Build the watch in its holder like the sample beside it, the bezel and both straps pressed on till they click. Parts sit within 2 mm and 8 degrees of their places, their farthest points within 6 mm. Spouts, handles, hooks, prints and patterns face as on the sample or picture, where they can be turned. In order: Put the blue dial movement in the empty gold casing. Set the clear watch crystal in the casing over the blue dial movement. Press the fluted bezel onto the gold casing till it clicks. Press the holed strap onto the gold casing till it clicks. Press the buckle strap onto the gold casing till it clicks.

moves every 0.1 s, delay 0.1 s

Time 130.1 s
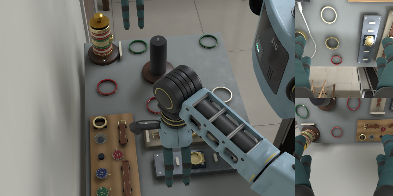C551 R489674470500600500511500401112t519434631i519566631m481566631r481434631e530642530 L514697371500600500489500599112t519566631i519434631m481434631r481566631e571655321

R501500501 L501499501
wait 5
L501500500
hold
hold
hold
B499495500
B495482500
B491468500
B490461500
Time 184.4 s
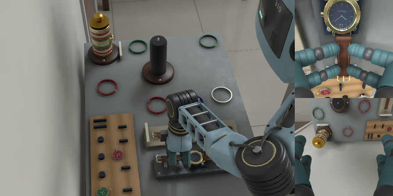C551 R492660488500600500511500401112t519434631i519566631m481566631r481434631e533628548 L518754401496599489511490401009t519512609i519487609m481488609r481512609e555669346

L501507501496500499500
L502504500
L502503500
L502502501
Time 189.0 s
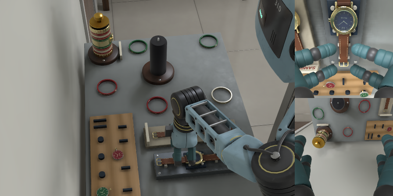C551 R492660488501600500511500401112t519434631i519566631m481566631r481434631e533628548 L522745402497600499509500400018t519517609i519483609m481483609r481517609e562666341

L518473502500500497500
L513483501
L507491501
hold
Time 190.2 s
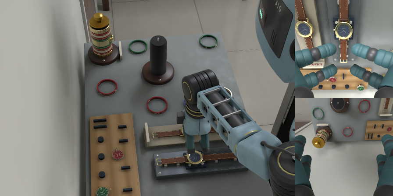C551 R492660488500600500511500401112t519434631i519566631m481566631r481434631e533628548 L530733403500600500509500400018t519517609i519483609m481483609r481517609e566662338

hold
hold
hold
hold
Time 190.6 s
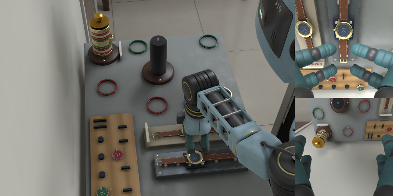C551 R492660488500600500511500401112t519434631i519566631m481566631r481434631e533628548 L530733403500600500509500400018t519517609i519483609m481483609r481517609e566662338

done
